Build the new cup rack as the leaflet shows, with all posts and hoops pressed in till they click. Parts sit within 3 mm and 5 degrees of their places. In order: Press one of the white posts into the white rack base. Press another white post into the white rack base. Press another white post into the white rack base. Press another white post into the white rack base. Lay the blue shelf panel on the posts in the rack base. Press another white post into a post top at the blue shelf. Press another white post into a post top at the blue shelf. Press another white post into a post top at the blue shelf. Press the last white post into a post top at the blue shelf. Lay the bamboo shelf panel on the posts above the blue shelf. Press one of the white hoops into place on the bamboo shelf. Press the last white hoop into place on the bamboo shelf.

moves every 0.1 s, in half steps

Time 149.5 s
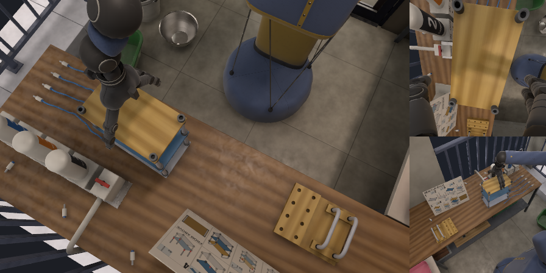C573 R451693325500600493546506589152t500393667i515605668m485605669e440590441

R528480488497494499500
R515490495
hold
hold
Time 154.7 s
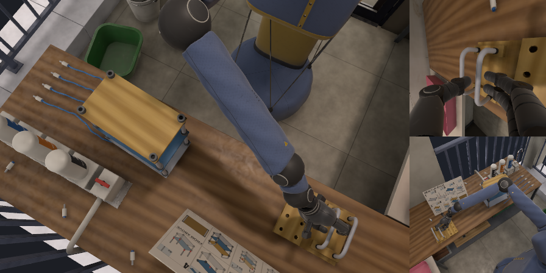C573 R601755250559573467436568536024t500475676i515522678m485522678e490645362

Rt500504500i500495500m500495500
Rt500504500i500495500m500495500
R503498501t500504500i500495500m500495500
Rt500504500i500495500m500495500
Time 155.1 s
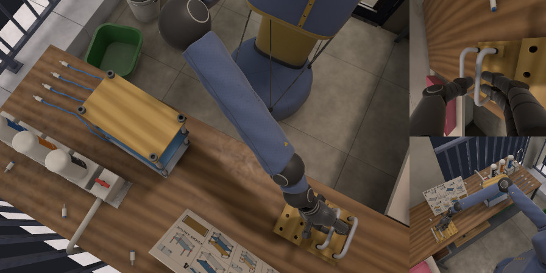C573 R601755250559573467436568536013t500480676i515516678m485516678e490645362

Rt500504500i500495500m500495500
Rt500501500i500495500m500495500
Rt500505498i500496498m500496498
Rt500518492i500487494m500488494
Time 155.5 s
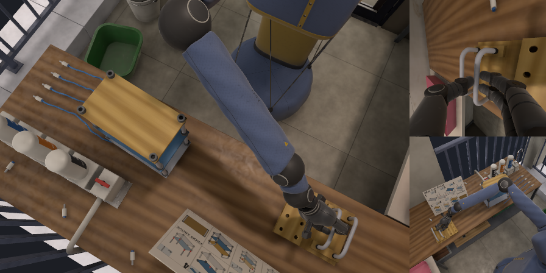C573 R601755250559573467436568536008t500482676i515513678m485513678e490645361

Rt500529485i500479489m500480490
Rt500531483i500476488m500477488
R503496501m500476488
R501482502i500475488
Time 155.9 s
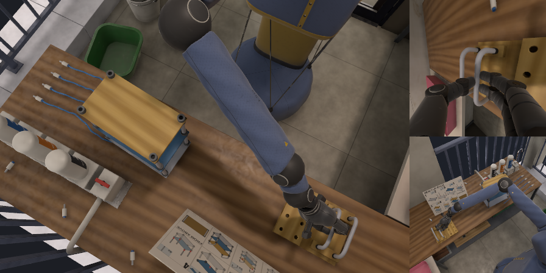C573 R601755250559573467436568536005t500485675i515512678m485512677e490645361

R499466503
R488450508496500495500
R472444516495500491500e451484524
R444438526e437468537
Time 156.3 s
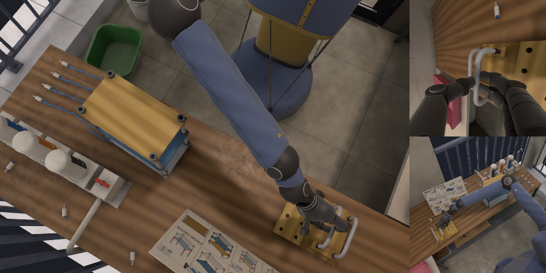C573 R596745253562570465439571534005t500484675i515512678m485512677e484640365

R425436535499502498500e431458546
R417438540e427460552
R416444543e428464553
R413448542502500499500e430470555
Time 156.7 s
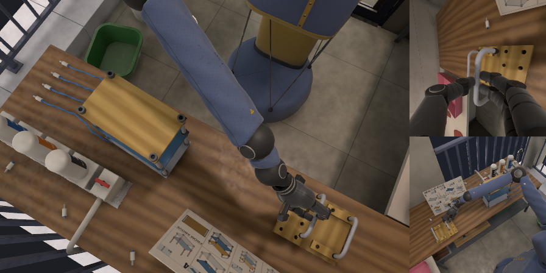C573 R578732261562570464439572535005t500485675i515512678m485512677e469630377

R410450540e432468560
R411452542e435470561
R414450544e437472563
R413448542501502502500e441472566
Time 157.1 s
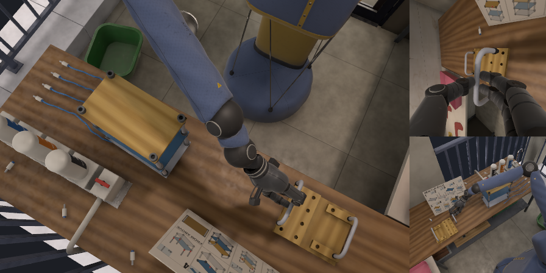C573 R559721271561570463440572535005t500485675i515512678m485512677e454622391

R411450542e443474567
R411450542502500499500e446474570
R411450542502500499500e448480569
R413450542e451482571
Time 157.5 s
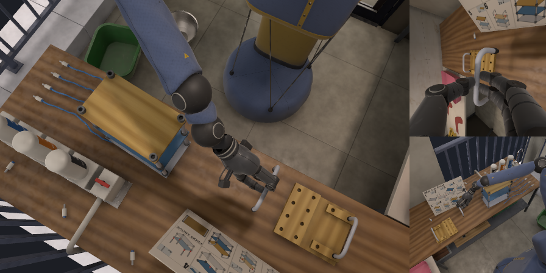C573 R539711280561570463440572536005t500485675i515512678m485512677e442616407

R411448542e453482572
R411450542e456484573
R411450542503502501500e460484574
R413452542e464486572
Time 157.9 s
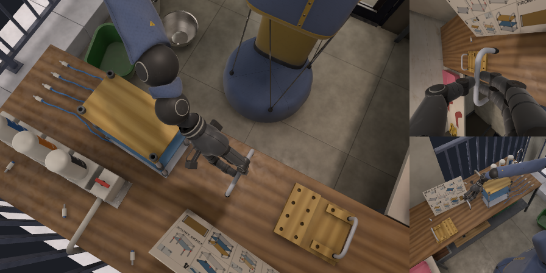C573 R520701289561570462441571537005t500485675i515512678m485512677e433611425

R413448542e466488572
R413450542500500500500e470490570
R410450540
R413450542501502502500
